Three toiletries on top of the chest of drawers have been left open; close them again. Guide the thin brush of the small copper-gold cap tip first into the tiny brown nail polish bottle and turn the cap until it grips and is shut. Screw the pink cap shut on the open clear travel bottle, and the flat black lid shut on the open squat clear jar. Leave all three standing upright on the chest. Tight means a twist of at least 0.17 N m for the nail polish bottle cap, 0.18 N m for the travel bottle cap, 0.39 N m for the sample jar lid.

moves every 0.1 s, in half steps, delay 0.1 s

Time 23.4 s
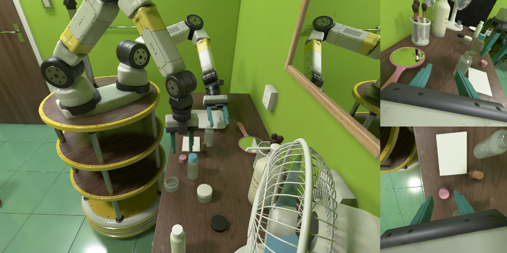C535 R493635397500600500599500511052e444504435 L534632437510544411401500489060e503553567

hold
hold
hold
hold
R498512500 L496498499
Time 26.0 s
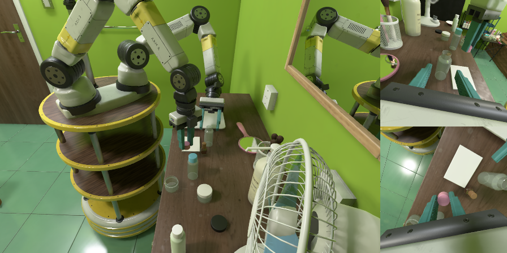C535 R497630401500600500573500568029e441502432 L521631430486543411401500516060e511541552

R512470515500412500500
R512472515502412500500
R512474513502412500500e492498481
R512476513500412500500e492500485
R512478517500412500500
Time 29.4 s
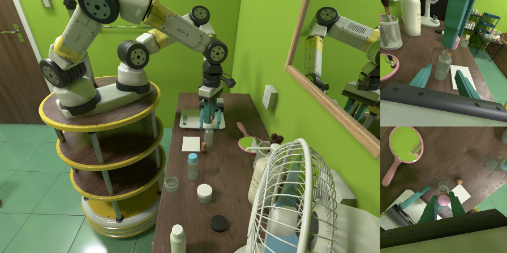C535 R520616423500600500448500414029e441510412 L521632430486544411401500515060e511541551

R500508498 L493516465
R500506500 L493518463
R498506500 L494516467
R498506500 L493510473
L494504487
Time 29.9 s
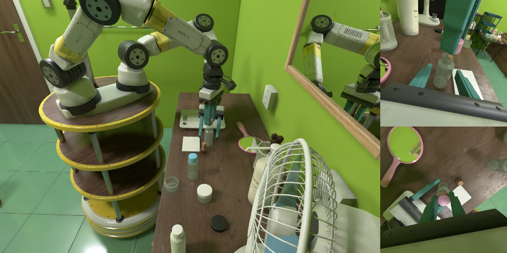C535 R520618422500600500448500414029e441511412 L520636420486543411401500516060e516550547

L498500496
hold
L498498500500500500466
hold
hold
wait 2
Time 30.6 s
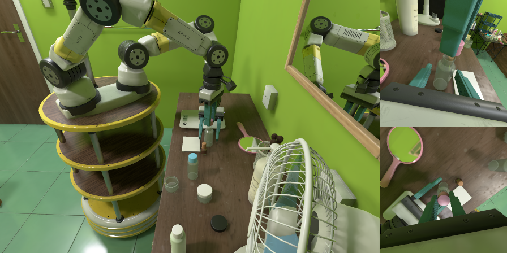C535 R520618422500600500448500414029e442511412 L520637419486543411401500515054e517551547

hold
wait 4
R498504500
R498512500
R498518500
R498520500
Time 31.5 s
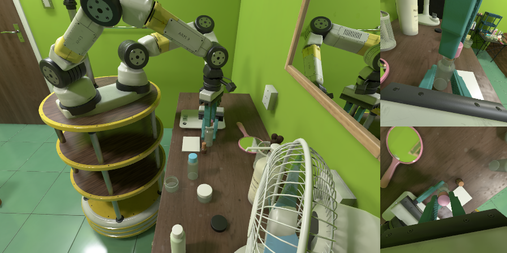C535 R520620422500600500448500414029e442512412 L520637419486543411401500515036e517551547

R498518500
R498516500500506498500
R498508500500544498500
R496502501500586500500
R496500501500602500500
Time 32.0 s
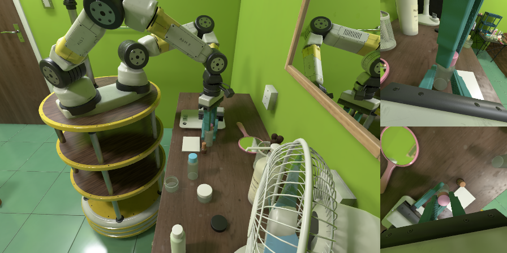C535 R521624422500600500436500423029e444513412 L520637419486543411401500516036e517551547

R496500501500606500500
R496500501500606500500
R496500501500604500500
R496500501500604500500
R496500501500606500500
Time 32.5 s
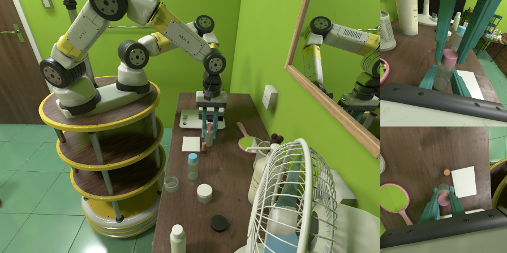C535 R520624422500600500401500512029e445509421 L520637419486543411401500516036e517551547

R496500501500606500500
R498500500500606500500
R498500500500606500500e513502543
R498500500500604500500
R498500500500604500500
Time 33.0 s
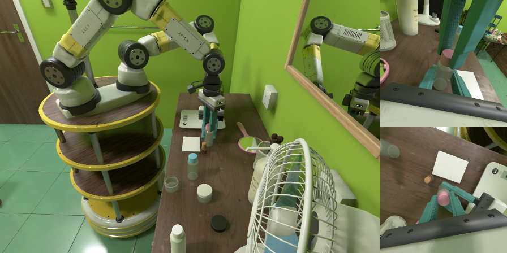C535 R520625422500600500459500591029e447508432 L520637419486544411401500516036e517551546

R498500500500604500500
R498500500500606500500
R498500500500606498500
R498500500500604498500
R498500500500604500500
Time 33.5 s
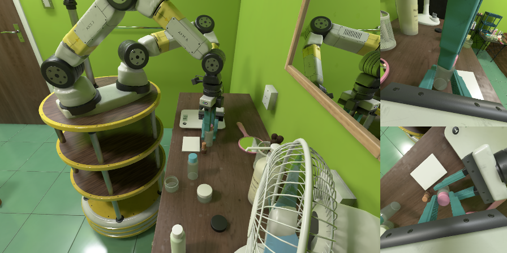C535 R520625423500600500556500583029e449508442 L520637419486544411401500516036e517551546

R498498500500606500500
R498498500500606500500e514516545
R498498500500604498500
R498498500498604498500
R498498500498604500500
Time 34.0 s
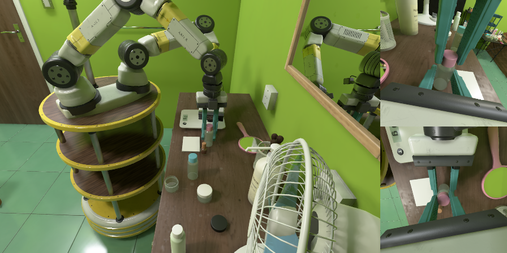C535 R520625423500600500600500497029e451511453 L520637419486544411401500516036e517551546

R498498500500606500500
R498498498500606498500
R498498498498600498500
R500498500500564500500
R500500500500524500500
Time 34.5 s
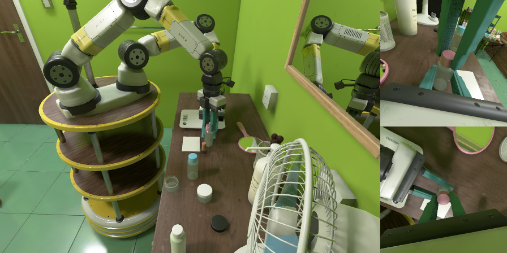C535 R520625422500600500553500415029e453515463 L520637419484544411401500517036e517550545

hold
hold
R498498500500502500521 L496498501500496500525
hold
hold
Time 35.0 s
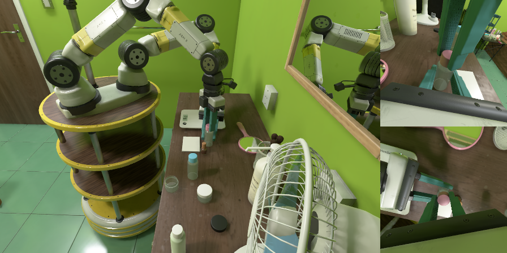C535 R520625423499600500545500411028e454516464 L520637419485544411401500517035e517550545

R498498500500502498500
hold
hold
R498498500
R496484499
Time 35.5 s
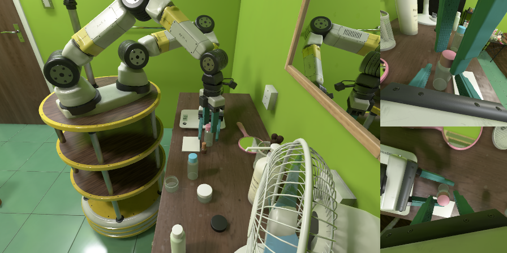C535 R521625423500600500544500410049e454516464 L520637419486544411401500516060e517551546

R491466495500500498519 L498498500
R473456475503502492500
R451456450504504481500 L498498502
R437468433506506471500e437426448 L500492514
R432482428510506465500e430426422 L501480524502500500510
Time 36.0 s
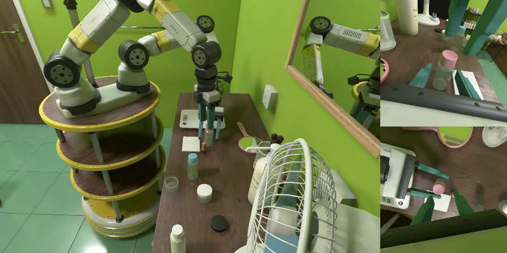C535 R515617417507600501542498409052e446506460 L520637419486544411401500515060e517551547

R430492424513506458500e419432389 L504458514504498499500
R432496426515506456500 L503440494506494499500
R435500430513508456500e417466371 L497440462508492501500
R440502437513506458500e431488382 L494450436510490503500
R440508437515506456500e449508385 L494456420513486504500
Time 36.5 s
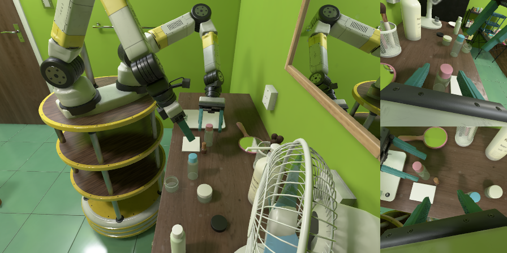C535 R497615396545588511534494406068e423489430 L521625419489548413401499512070e513537545

R437514429516506452500 L493456412517484504500
R436520425518506451500 L492460406518482502500
R436526425518506451500 L492466404518480502500
R432530428516504454500 L494478404519476504500e517482393
R430534428515504458500 L493488400520476501500e513486377
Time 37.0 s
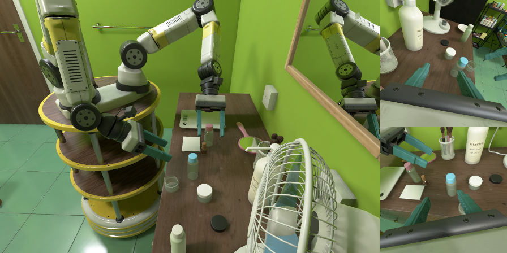C535 R480620377579558519526496403068e415499398 L519615394500561421400495495070e517529524

R441544433514502464500 L491502398518476502500e512500371
R460556441511502472500 L491516400518476502500e507514368
R483552462508502483500 L494528404518476500500
R507538491503500492500 L494532406516476500500
R515520504 L494536408514478500500
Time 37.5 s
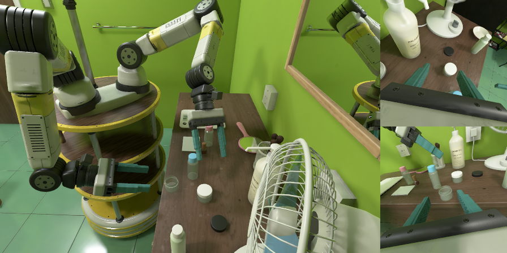C535 R468633360593530522523500403068e410527370 L518617365515575435404495472070e519530489

R508506503 L496540408512480498500e480548375
L499546413510484499500e478558386
L504552421508486499500e475562398
L511548440506490497500
L510538466
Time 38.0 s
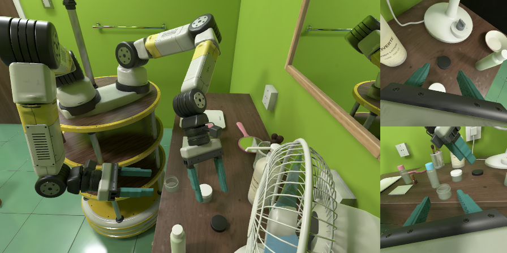C535 R470635361593529522523500403068e412530369 L517630340525582448411499455070e513542457

L510522487
L506506497
hold
hold
hold
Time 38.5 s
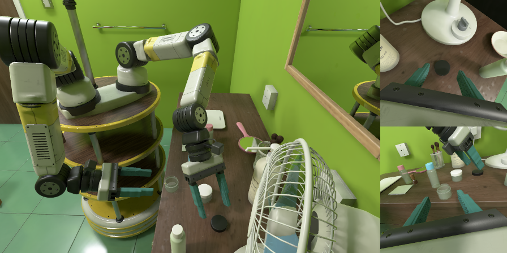C535 R470635361593529522523500403068e412530369 L519635335527582450412501453070e511547451

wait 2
R502500504 L501500504
L502500504
hold
R500498502
L498498502
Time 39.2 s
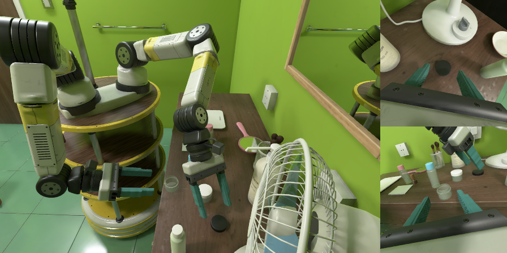C535 R470635361593529522523500403068e412531369 L519636335527582449412501453070e511547451

L498500502
L501508496
L505518489
L508526485
L510526485
L506524487
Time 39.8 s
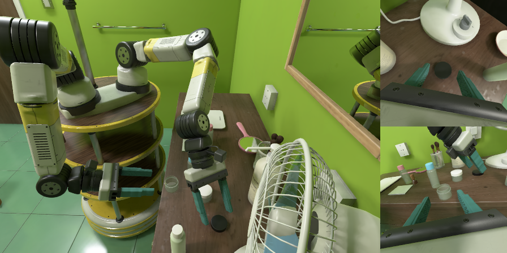C535 R470635361593529522523500403068e412530369 L521640332527582450412501453070e511550449

L505518491e499530490
L503510496
hold
hold
L498498502500500500463
hold
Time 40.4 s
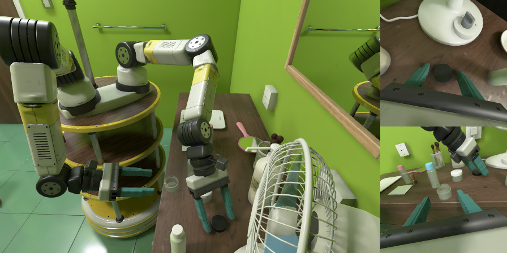C535 R470635361593529522523500403068e412530369 L522644330527582450412501453070e510555447

hold
hold
hold
hold
R496498502 L500494502
R477492497 L500482502
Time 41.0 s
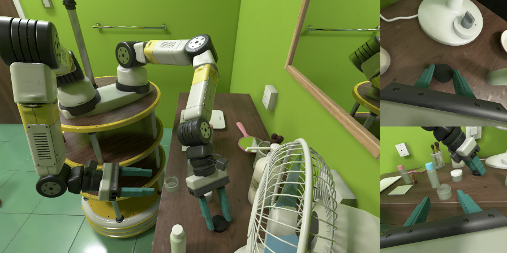C535 R470635361593529522523500403068e412530369 L522644330527582450412501453047e510555446

R459486493 L497466504
R469488494 L482444518
L466428533e504448528
L451428546
L441440556
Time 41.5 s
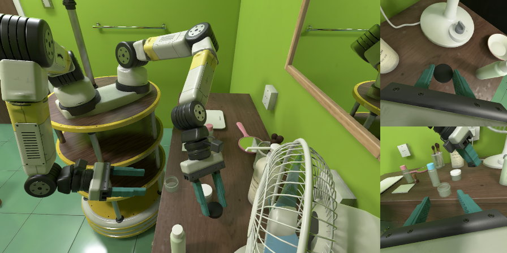C535 R465634359593529522523500403068e408529368 L517631335527582449412501453047e511546451

L431452563e499444536
L426466568e499452536
L424484570500500502500e496460529
L424500572e497472523
L428516568e500486512
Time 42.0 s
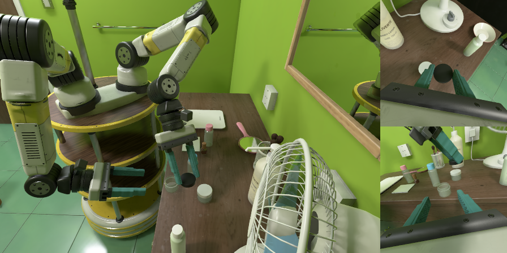C535 R465634359593529522523500403068e408529368 L497621353527582449412500453047e510530461

L435528561e500500502
L457534540
L482530518
L495518507
L496504502
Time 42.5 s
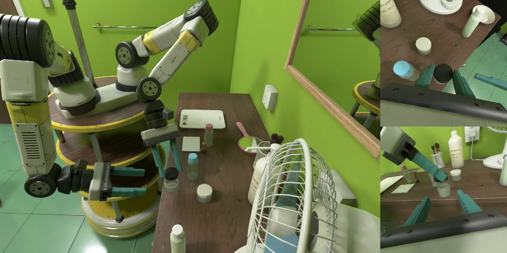C535 R465634359593529522523500403068e409529368 L486629363527582449412500453047e510529462

hold
hold
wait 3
L498500500
hold
hold
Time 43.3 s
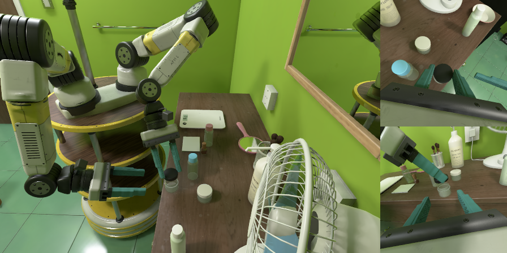C535 R465634359593529522523500403068e408529368 L485629363527582449412500453047e510530461

hold
L500504502
L500512502
L500520502
L502526504
L502524504
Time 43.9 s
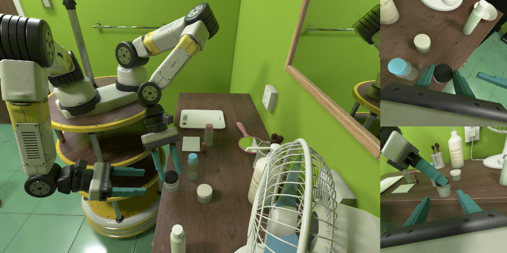C535 R465634359593529522523500403068e408529368 L486633363527582449412500453047e510532460

L498520502500500500513
L498510502
hold
L502510504
hold
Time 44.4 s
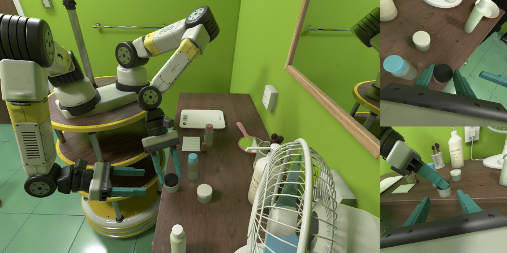C535 R465634359593529522523500403068e408529368 L486636363526582449412500453059e511534459

hold
L499498504500498500500
L501498504497490506500e508514503
L500498502494476515500e513522504
L500498502492456529500e512526502
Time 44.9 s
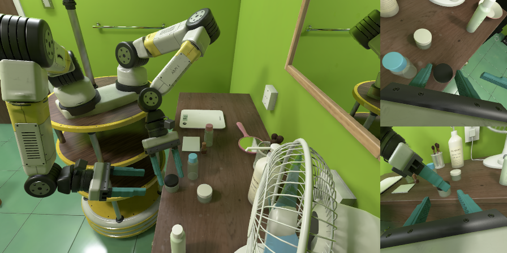C535 R465634359593529522523500403068e408529368 L486637363527582450415496448060e512536459

L498498502489440540500e515532504
L500498502487430544500e517538504
L498498502487426544500e514538502
L498498502489424544500e512538500
L501498504489422542500e510536499
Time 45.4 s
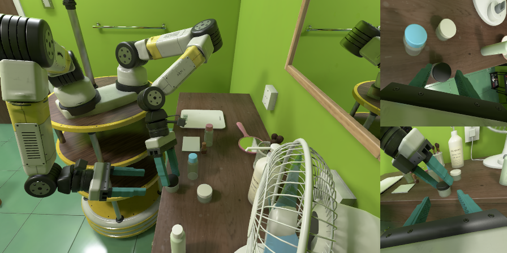C535 R465634359593529522523500403068e408529368 L486636363523587456468464412060e516544461

L501498504489420540500e508534497
L498498502489420540500e507534495
L498498502491420537500e505532495
L498498502493420537500e503530494
L498500502492420535500e503528494
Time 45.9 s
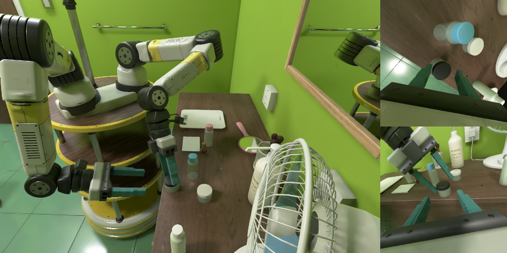C535 R465634359593529522523500403068e408529368 L486636364519591464551460424060e518553460

L500500502492418533500e501526492
L498500502494418533500e499524492
L498498502494418531500e499522490
L498498502496416529500e499520490
L498498502496416529500e497520488
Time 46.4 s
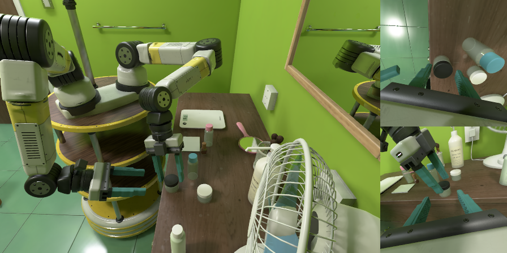C535 R465634359593529522523500403068e408529368 L486636364515595472598482490060e518559459

L498500502497416527500e497518488
L498500502497414525500e494516487
L500498502499414522500e495516489
L500500502499414522500e495516489
L498500502499414520500e495512489
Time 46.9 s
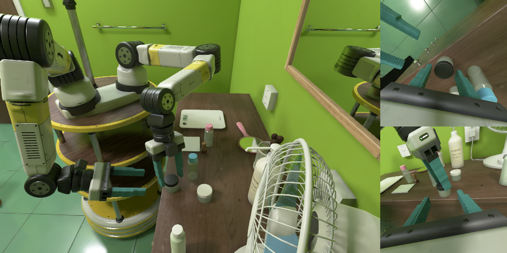C535 R465634359593529522523500403068e408529368 L486636364511598481575505566060e517564456

L498498502500418518500e495510489
L499498504502450512500
L498500502501484504500
L500500502
hold
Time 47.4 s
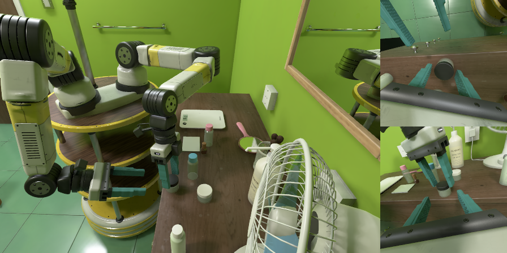C535 R465634359593529522523500403068e408529368 L485637364508599486535511593060e516565454

hold
hold
L498498502501462506500
L498498502502424514500e492508487
L500500502502414516500e492514487
L500502502504412514500e492512487
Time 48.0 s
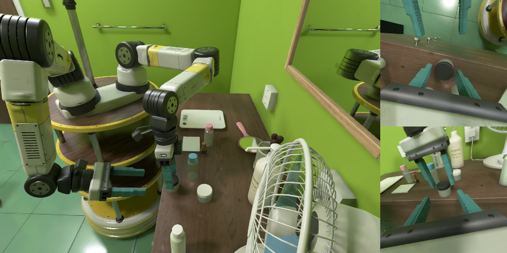C535 R465634359593529522523500403068e408529368 L485637364506599489498511599060e516566452

L498498502505412511500e490506483
L498498502505412509500e490504485
L499500504505414507500e490504485
L492504503507424507500e488492483
L470514506511460505500e470422470
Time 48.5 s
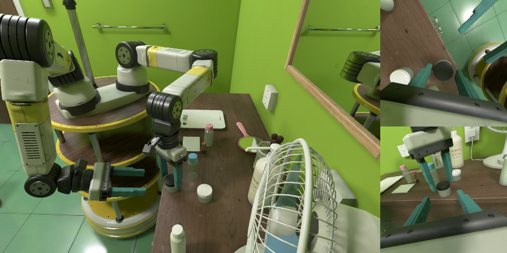C535 R465634359593529522523500403068e408529368 L485637364501600498424503565060e514567449

L475512507508486501500e443346467
L514490502498482498500e431326481
L532478498494480499500e451390496
L518486498496486501500e482466500
R500500502 L504498501500490502474
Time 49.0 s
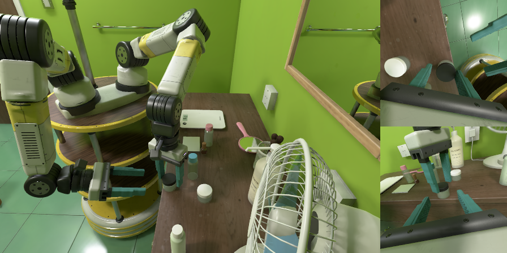C535 R465633359593529522523500403068e408529368 L485637364501600500412501547060e501535444

hold
hold
hold
hold
L498502502
L498504502500504500500
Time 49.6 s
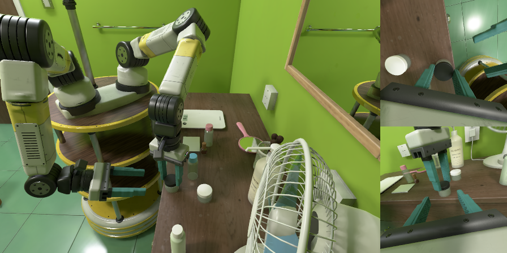C535 R465634359593529522523500403068e408529368 L485637364500600500410500544046e501535444

L498506502500538500500
L498506502500578500500e514524502
L501506504500596500500e519530504
L501506504500600500500e517530504
L501506504500600500500e516530502
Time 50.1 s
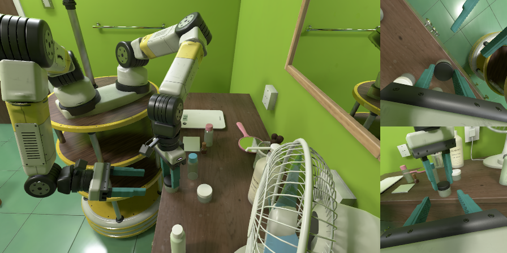C535 R465634359593529522523500403068e408529368 L485637364500600500449500586046e503538444

L501504504500594500500e514528502
L501496504
R501498504 L500486502500496500500
R511502505 L500480502500454500500
R523506507 L500480502500430500500e490480499
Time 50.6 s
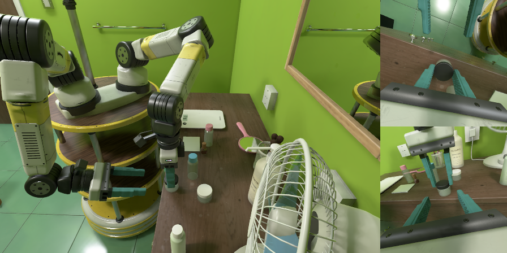C535 R465634360593529522523500403068e408529368 L485636364500600500487500599046e505540445

R546514512 L500484502498434500500e492486499
R565520518 L500486502500448500500e494488499
R569522519 L498490502500470500500
R563518516e542522511
R550514514
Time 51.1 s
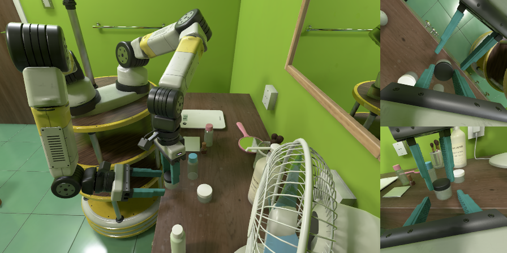C535 R480639363593529522523500403068e416533369 L485632364500600500444500583046e502535446

R538510511
R519506508
hold
hold
hold
hold
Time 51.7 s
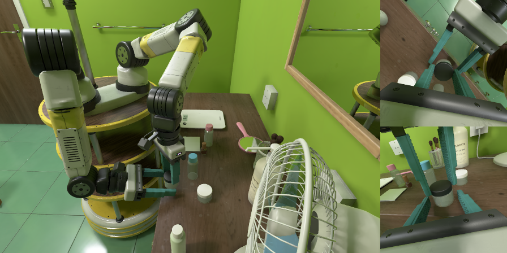C535 R487641365593529522523500403068e421535371 L485632364500600500444500583046e502535446

R498498500
hold
hold
hold
R498498502500500500465
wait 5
